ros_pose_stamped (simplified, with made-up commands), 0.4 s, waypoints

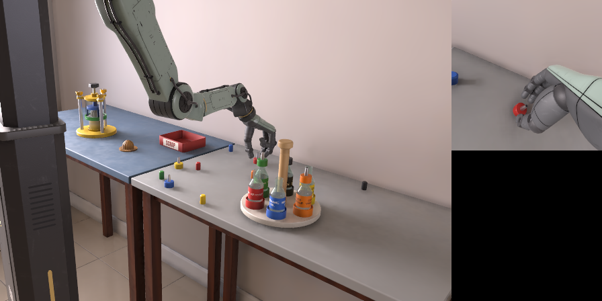R 712 220 40, 0 0 -100, 99 -10 0, 37, tips 20 28 148, 31 84 150, 8 84 149, -13 49 80. Base. Camera -277 -937 561, 56 77 -32, 82 -58 4
pose: {position: {x: 0.7116, y: 0.2201, z: 0.0403}, orientation: {x: -0.742, y: -0.670, z: 0.001, w: 0.001}}
gripper: {position: 0.0371}
thumb: {thumb_x: 0.0195, thumb_y: 0.0281, thumb_z: 0.1483}
index: {index_x: 0.0309, index_y: 0.0844, index_z: 0.1496}
middle: {middle_x: 0.0084, middle_y: 0.0842, middle_z: 0.1494}
ring: {ring_x: -0.0134, ring_y: 0.0486, ring_z: 0.0796}
base: {forward: 0.0000, left: 0.0000, turn_left: 0.000}

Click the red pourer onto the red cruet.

pose: {position: {x: 0.7112, y: 0.2203, z: 0.0202}, orientation: {x: -0.742, y: -0.670, z: 0.000, w: 0.000}}
gripper: {position: 0.0252}
thumb: {thumb_x: 0.0196, thumb_y: 0.0338, thumb_z: 0.1483}
index: {index_x: 0.0309, index_y: 0.0774, index_z: 0.1496}
middle: {middle_x: 0.0083, middle_y: 0.0775, middle_z: 0.1494}
ring: {ring_x: -0.0134, ring_y: 0.0480, ring_z: 0.0790}
